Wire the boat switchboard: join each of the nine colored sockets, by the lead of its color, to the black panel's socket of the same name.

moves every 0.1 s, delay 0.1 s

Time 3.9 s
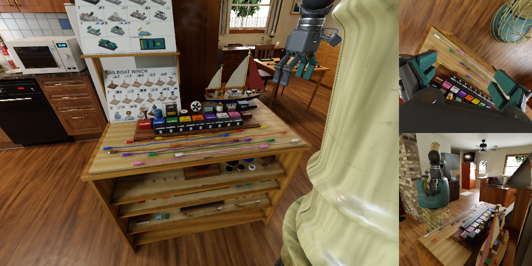C536 R576545387501600500415501447112e524453283 E468536

hold
R499497500
R499492500e500492500
R500484499e500483500
R500478499e500478500
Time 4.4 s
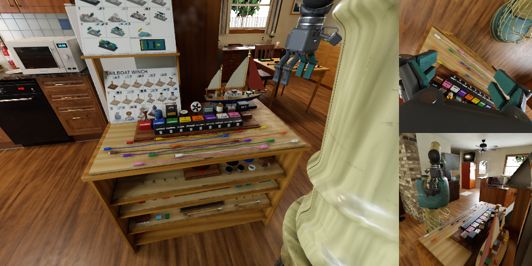C536 R576544387501600500415501447112e524453283 E468536

R500474499e500479499
R499474500e500479498
R499477500e500479500
R500479500e500479500
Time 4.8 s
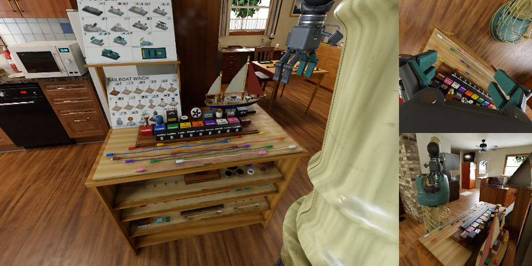C536 R576543387501600500415501447112e524453283 E468536

R500480500e500480500
R500480500e500480500
R500480499e500480500
R500480499e500480500
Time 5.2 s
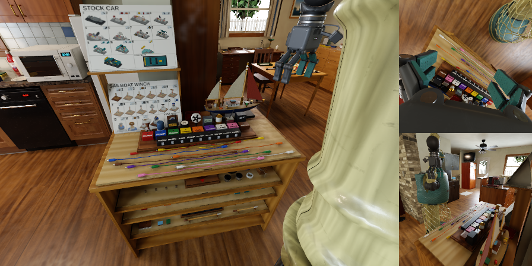C536 R576543387501600500415501447112e524453283 E468536

R499484500e500480501
R499490500e500484502
hold
R500500500
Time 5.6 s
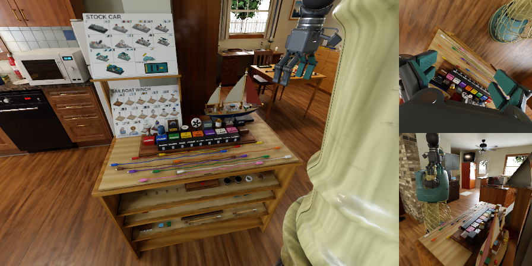C536 R576545387501600500415501447112e524454283 E468536

hold
hold
hold
B496500501
B484500503
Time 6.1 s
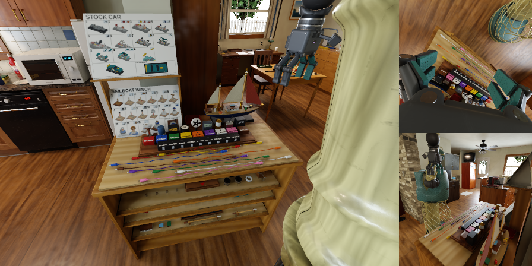C536 R576545387501600500415501447112e525453283 E468536

B471500505
B466500505
B472500505
hold
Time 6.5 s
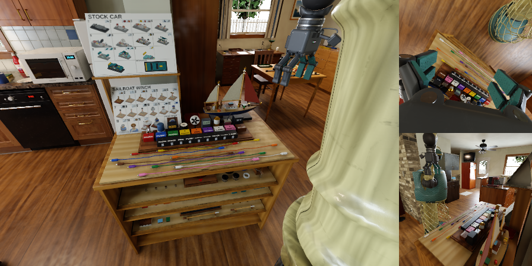C536 R576544387500600500415501447112e524453284 E468536

hold
hold
hold
hold
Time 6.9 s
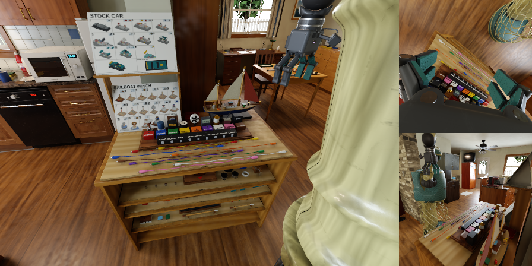C536 R576545387501600500415501447112e525453283 E468536

hold
hold
hold
hold
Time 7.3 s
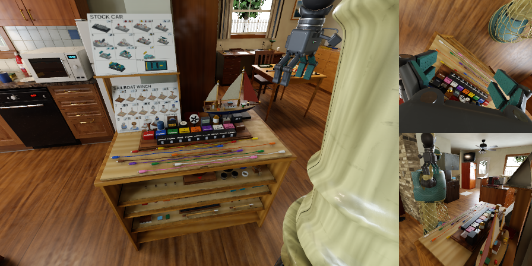C536 R576545387501600500415501447112e525453283 E468536

hold
E501501
E505508
E510516
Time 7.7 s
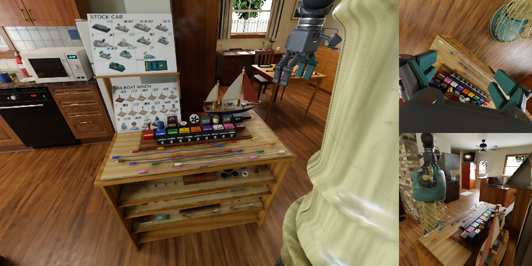C536 R576545387501600500415501447112e525453283 E468536

E510517
hold
hold
hold
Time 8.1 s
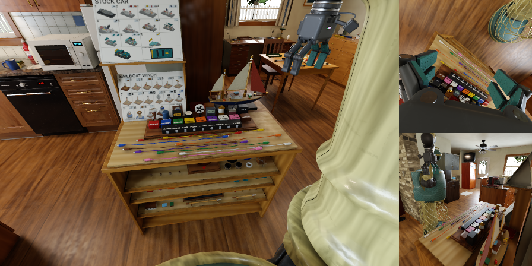C539 R582543384501600500413501451112e527452283 E470539

hold
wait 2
R498501500
R493506503499503499500e482505511
R486512506498505499500e466511522
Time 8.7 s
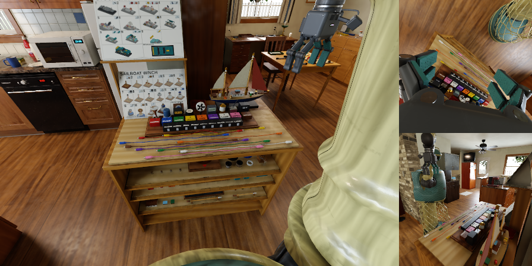C540 R582544384501600500413501451112e527452283 E471539

R475519511496507498500e462514527
R469525514496509498500e466514526
R466529515496509498500e468515526
R464531515496509498484e470517525
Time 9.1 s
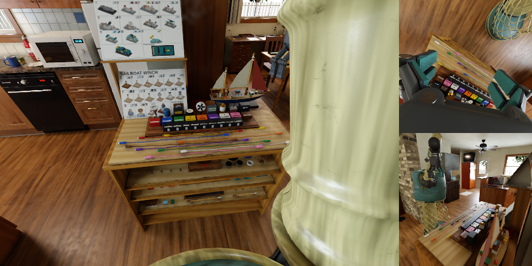C540 R571553389503600495408501462112e509459296 E471539

R461532516497508499500e471518523
R461532517497507499470
R462531516497507499500
R463531516498507499460
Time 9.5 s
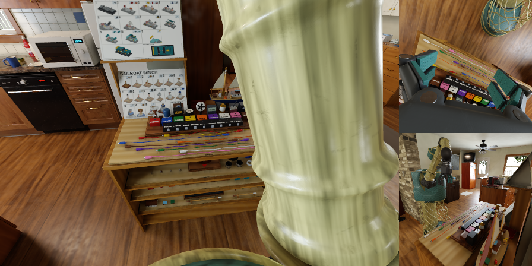C540 R557565396504599489404501472112e499465304 E471539

R463532517498506499467
R463532517497506499478e475523522
R462532518497507499500e474525522
R462532518498507499482e484520520
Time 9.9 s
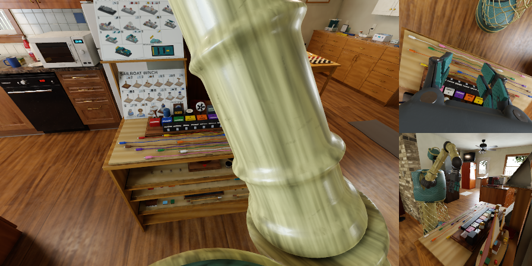C540 R541579403505599484402502481056e488474314 E471539

R463532517498507499500e498512519
R465531517497507499494e503511520
R464531518497507499500
R463533519497508499500
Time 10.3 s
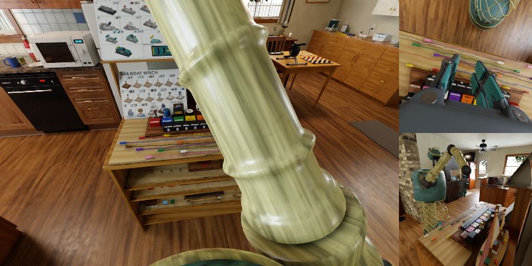C540 R523595412506598479400504493036e483484325 E471539

R465531518497509499500
R470528517497509499500
R479522514497508499500
R486517511498507499500
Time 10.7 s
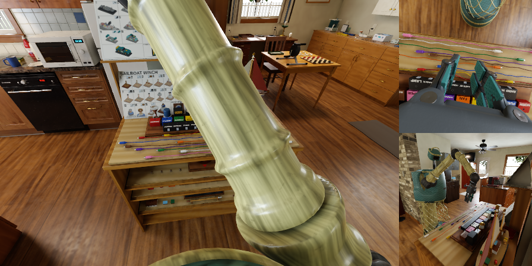C540 R509608419505596473400507505036e477496335 E471539

R492509506
R497502501500501500500
hold
hold
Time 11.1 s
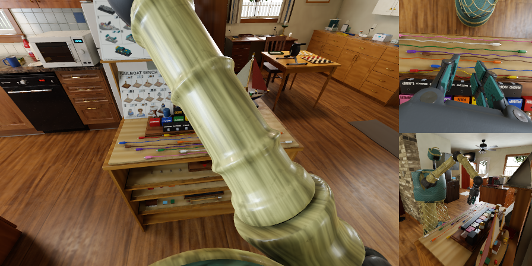C540 R506612422505596471401508510036e477498337 E471539

hold
hold
hold
hold
hold
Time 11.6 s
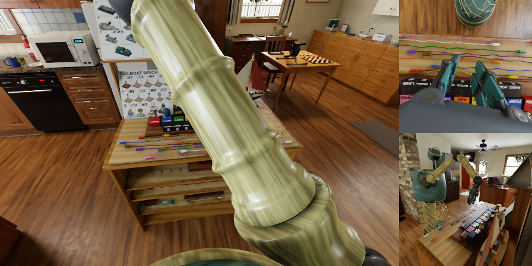C540 R506612422505596471401508510036e477498337 E471539

R506501508502500500500e501503505
R512503517504500501505e506504510
R519505527507500501500e513504515
R524506535509501501505e518505519
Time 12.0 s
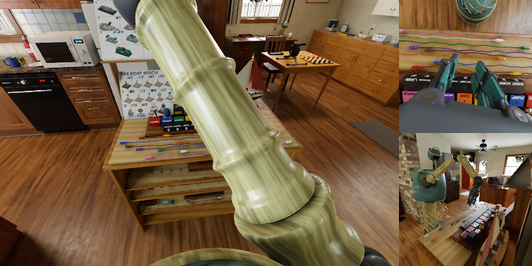C540 R511613428504597476401506510041e480499341 E471539

R527506540510501502500e521505521
R528507542511500502500e523506522
R529507541511500501500e523506521
R527506538510500501504e522506519
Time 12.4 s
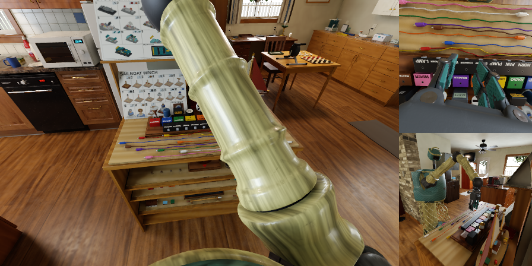C540 R523616446501600490401502512044e489502350 E471539

R520504530509500501500e518505514
R514503521507500501500e513503509
R507501511
hold
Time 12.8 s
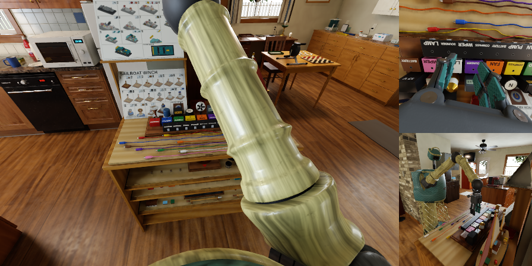C540 R529618455500600499401500512048e495504355 E471539

hold
hold
hold
hold
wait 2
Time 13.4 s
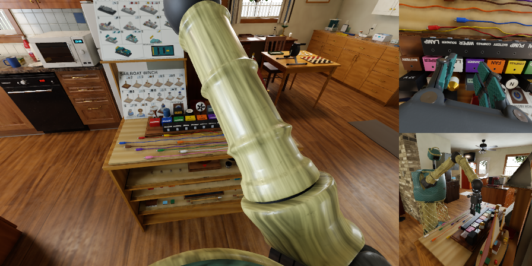C540 R529618456500600500401500512048e495504355 E471539

hold
hold
R499499499
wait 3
R490500498
R479499496
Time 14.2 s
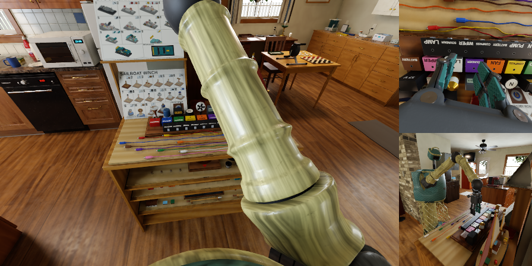C540 R529618455500600500401500512048e495504355 E471539

R466498493
R457498491e474501485
R451498490e470503483
R449499490e470503482
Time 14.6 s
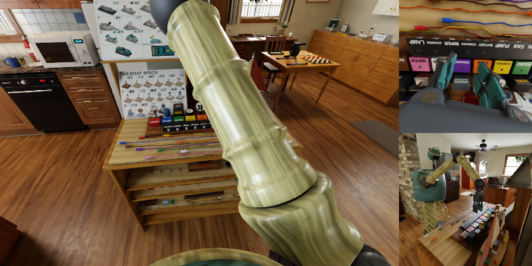C540 R516617453500600500401500512048e487504350 E471539

R447499490
R448498490500501500500
R450498490
R454499490e489497487
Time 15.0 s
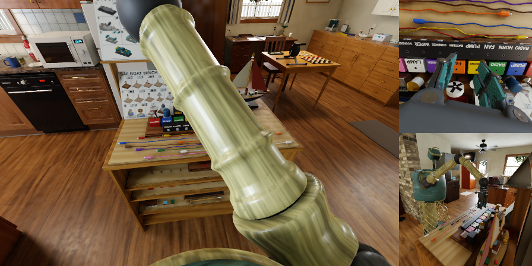C540 R491617448500600500401500513048e473506341 E471539

R464499492e497495492
R475499495e501495495
R487499498e502496498
Re502497500
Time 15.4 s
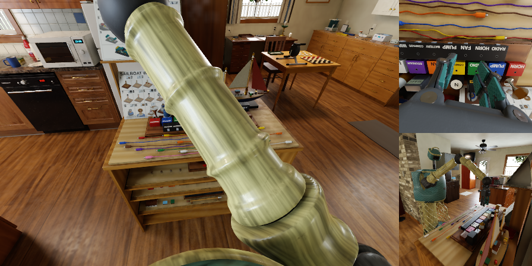C540 R478617445501600500401501513048e472504339 E471539

hold
hold
hold
hold
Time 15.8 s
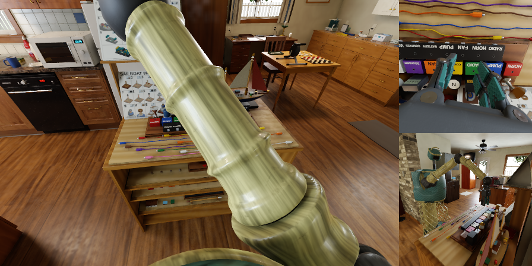C540 R477617445500600500401500513048e472504339 E471539

hold
R501498499499497499500
R504496498497494497500
R507496497495491495500
R510497496494489494500
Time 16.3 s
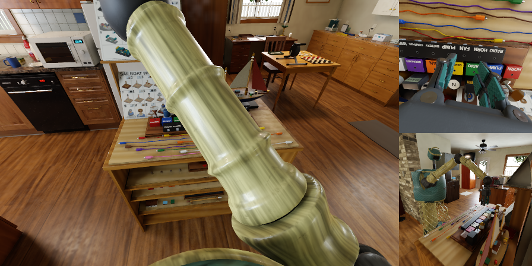C540 R478616445503600497400503506048e472504339 E471539

R513499496493487493500
R517500495493485493500
R521502493493485492500
R523503492493485492500
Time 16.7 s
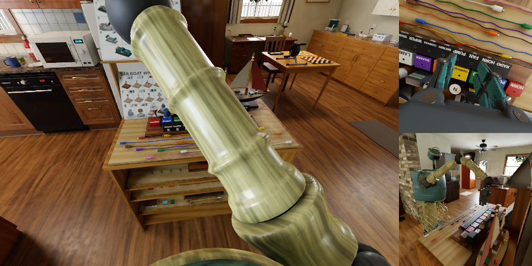C540 R484616443514598489402513485048e473506341 E471539

R526504492492485492500
R528505492492485492500
R529506492492485492500e497506502
R530506491493485492500e496506501
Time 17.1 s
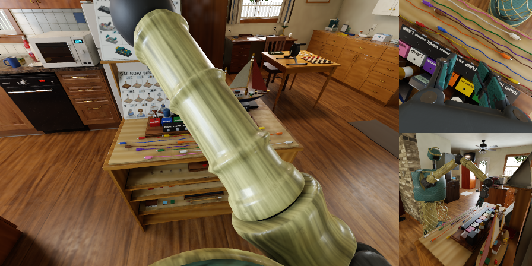C540 R497618439531593482411521459048e473508343 E471539

R530506490493484492500e497504500
R531507490493484492500e497504501
R531508491493485492500
R531509491492485492500
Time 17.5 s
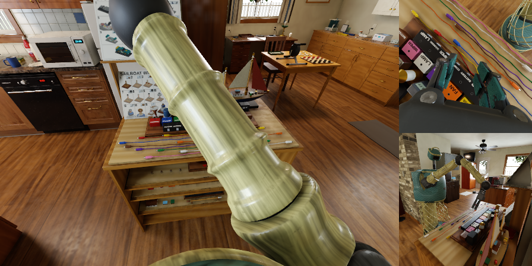C540 R511621435545587481426525437048e472509343 E471539

R529509492492485492500
R529509492493485492500
R527509492493485492500
R525508492493485491500
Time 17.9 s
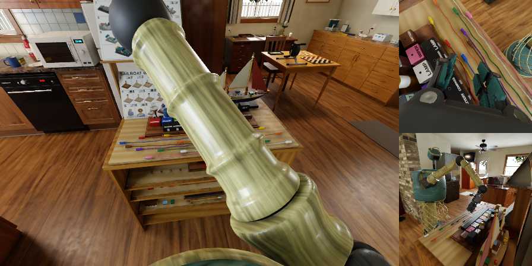C540 R524625432559579483445524420048e471511344 E471539

R523508494493485491500
R520508495493485492500e495505499
R517508495493485493500e500501501
R514507497494486493500e498502500
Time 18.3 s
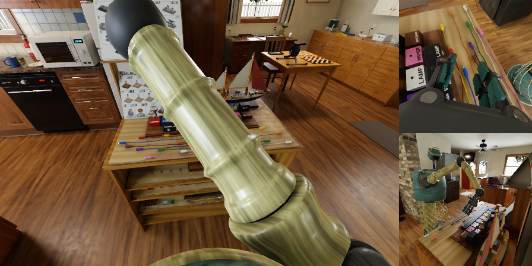C540 R533628429571570489467519408048e469513344 E471539

R510507498495489494500e494506499
R506506498497493496500
R503503499499496498500
hold
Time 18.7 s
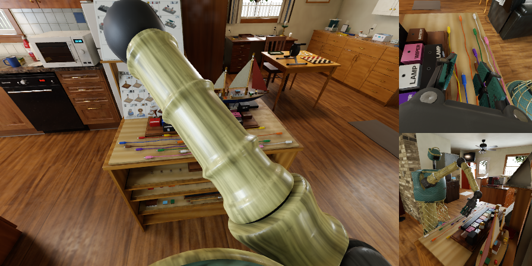C540 R536631429576565495480516403048e467515344 E471539

R500500500500500500500
hold
hold
hold
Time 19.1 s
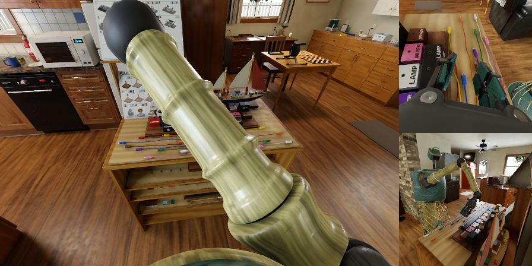C540 R536631429576565495480516403048e467515344 E471539

hold
R499502499499498498484
R498505499498496495469e496506501
R496508499496493492500e496508503
R496510500495491490500e494512503
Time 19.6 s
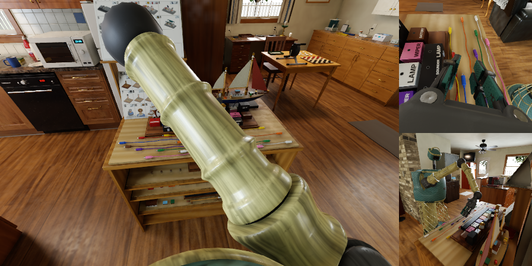C540 R536632429579561496484515402016e466517344 E471539

R496512499494490489500e491516502
R495513499494489488500e489518502
R494513499495490488500e490517502
R495513499495490488500e492517503
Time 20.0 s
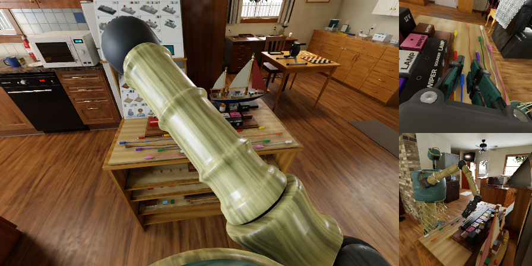C540 R534638429588547504501507400017e462525345 E471539

R497512500496492490500e494515503
R499512500497494494500e496513504
R501512500498497496500e500510506
R502512499e504507508
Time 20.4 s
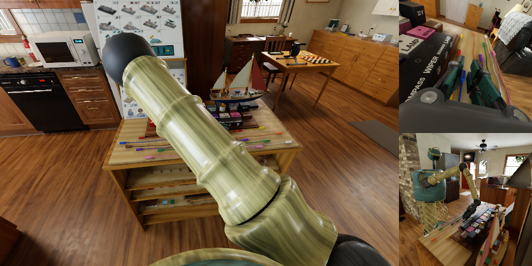C540 R532643429592537512512500401017e461530348 E471539

R501508500500499500500e504503505
hold
hold
hold
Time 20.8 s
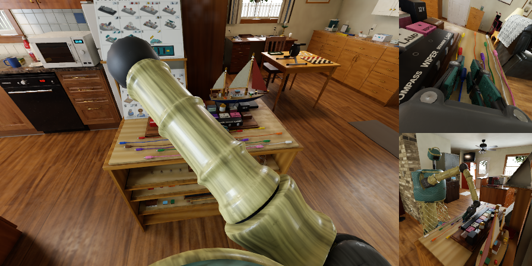C539 R533645429593535513513501401017e462531349 E471539

hold
hold
R500503500499500501483
hold
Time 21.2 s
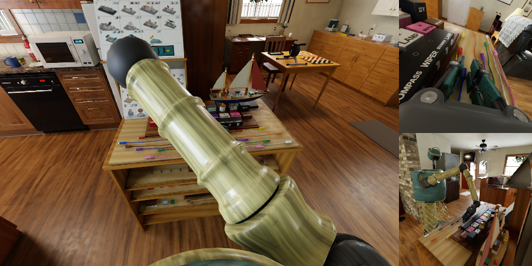C540 R533645429593535513513501401017e461531349 E471539

hold
hold
hold
hold
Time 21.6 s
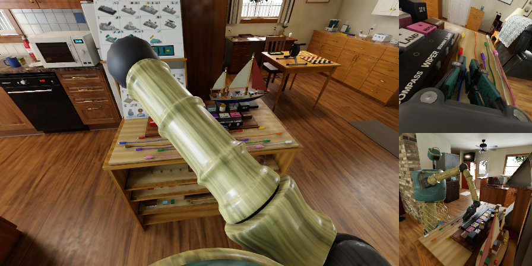C540 R533645429593535513513501401011e462531349 E471539

R500497499498500502500e512487504
R499490500497499504500e523474506
R497487501495497508500e528465504
R495487502494495512500
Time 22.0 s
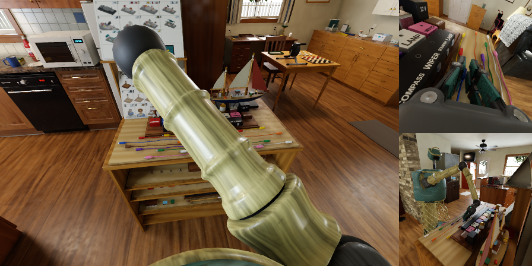C540 R532642429590541513516497401011e469522350 E471539

R492487504492494514500
R490487505491494515500
R489486506491494515500
R487484507492494515500e539466498
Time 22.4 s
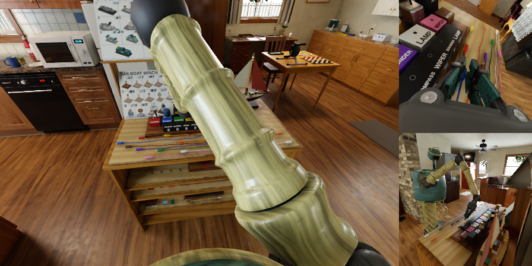C540 R528637431578561514526489404011e484506350 E471539

R484482508492494515500e542469498
R483482509491493515500e548471501
R484482510491493516500
R483482510491494516500
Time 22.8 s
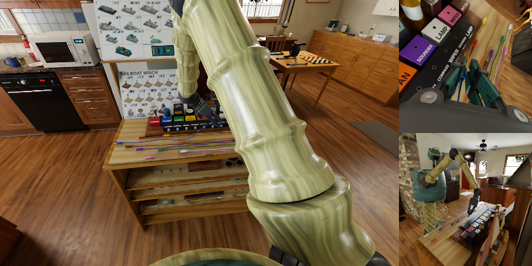C540 R521629435561578513539485409011e504493350 E471539

R482482510492494515500
R481482510492493515500
R480483510491493516500
R481484510491494516500
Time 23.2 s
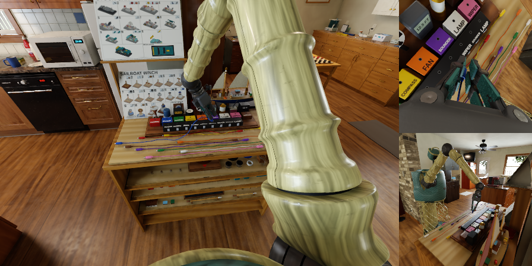C540 R514622439544590508549484415011e520489352 E471539

R482486511491494515500
R481486510491493515500
R482487509491493515500
R484489509491494516500
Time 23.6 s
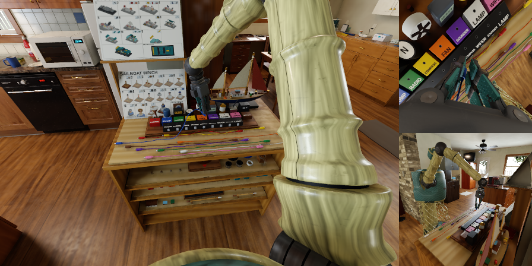C540 R506616443523597499561485422011e540491356 E471539

R485492508491494516500
R485494507491494515500
R486497506492493515500
R488499506492493515500
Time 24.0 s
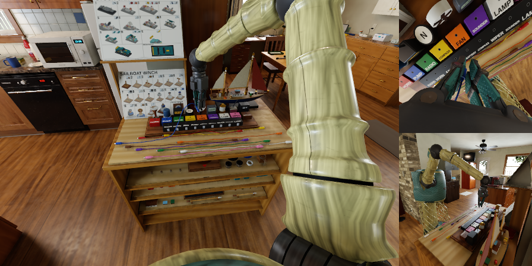C540 R498612447498599486572491432011e558502364 E471539

R491502504492494515500
R493504503492495514500
R495508502493496511500
R496509501495497507500
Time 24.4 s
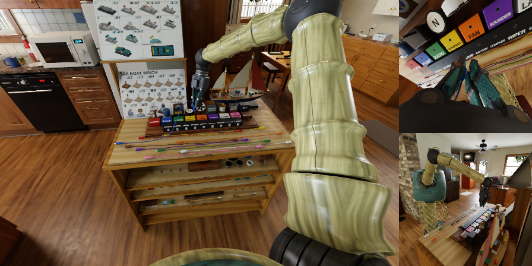C540 R495614449481595474579499438011e566513370 E471539

R497506500498498504500
hold
hold
hold
